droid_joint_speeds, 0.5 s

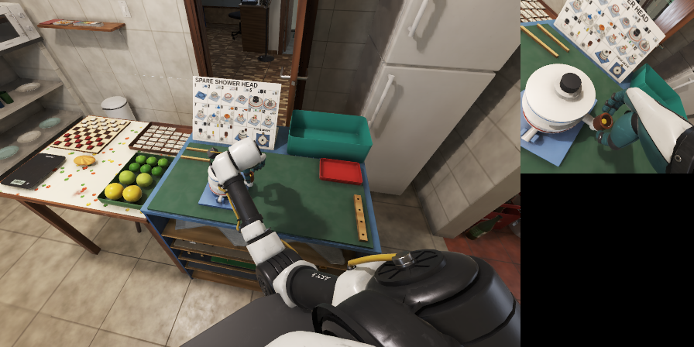R joints 24 -4 90 -25 -84 33, 544 -264 123, -1 0 -100, 81 -59 -1, 38, tips 15 20 124, 24 73 125, 6 74 125, -9 40 62, -22 39 58. Torso joints 439. Base. Camera 62 -41 701, 59 -33 -73, -48 -87 0

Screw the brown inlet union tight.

[-0.04, 0.43, 0.21, 1.26, -0.01, -1.24, 0.60, 0.000, 0.000, 0.000, 0.000, 0.000, 0.000, 0.000, 0.000, 0.000, -0.001, 0.000, 0.007, 0.002, -0.001, 0.001, 0.000, 0.000, 0.000, 0.000]
